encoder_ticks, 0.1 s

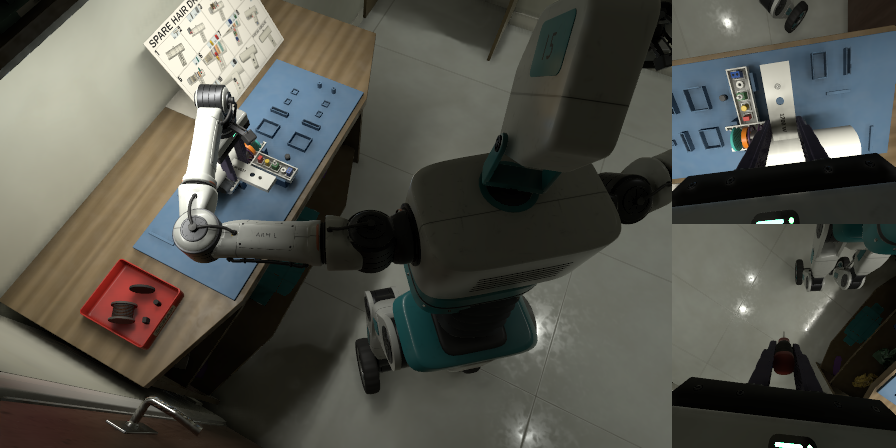R joints 126 75 -92 115 -66 115 -123, 331 -359 290, 0 0 -100, 20 98 0, 29. L joints 80 80 -75 93 -92 96 -114, 418 495 117, 0 1 -100, -79 61 0, 44. Torso joints 330. Base. Camera -255 363 1091, 43 -8 -90, -19 -98 0
3487,2906,1001,3359,1298,3360,643,29,2960,2958,1197,3112,1005,3137,747,44,330,0,0,2048

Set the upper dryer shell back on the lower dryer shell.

3488,2907,1002,3359,1298,3360,643,0,2959,2919,1201,3117,1002,3139,789,34,330,0,0,2048
